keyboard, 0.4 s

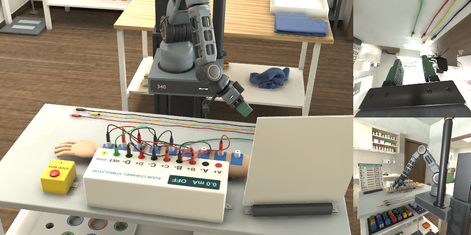R 242 893 1432, 70 71 -8, -11 21 97, 44. Base. Camera 1035, 0 54 84, 100 0 0

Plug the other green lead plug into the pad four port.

> d67 f40 s6 i8 e10 l10
